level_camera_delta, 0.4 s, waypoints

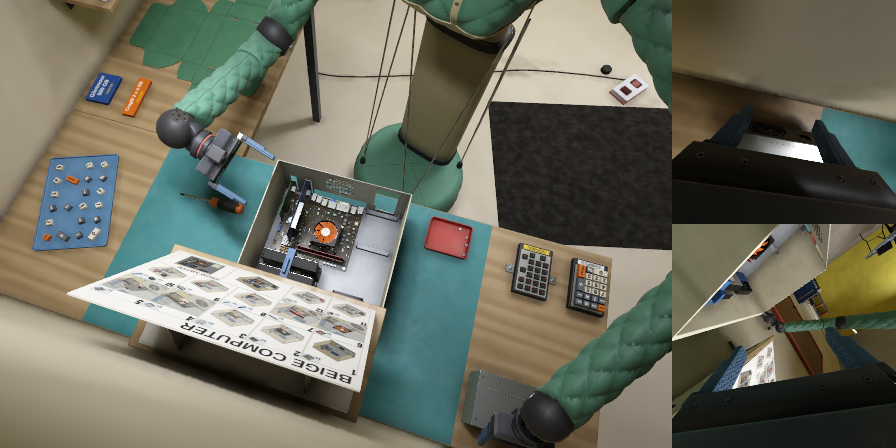R -192 862 446, 84 25 -47, 53 -30 79, 110. L 357 1045 -122, -11 93 -35, -95 0 30, 83. Base. Camera 1138, -1 93 36, 100 1 0

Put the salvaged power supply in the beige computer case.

R500500501499499501500 L503518509500500500501 B500500500
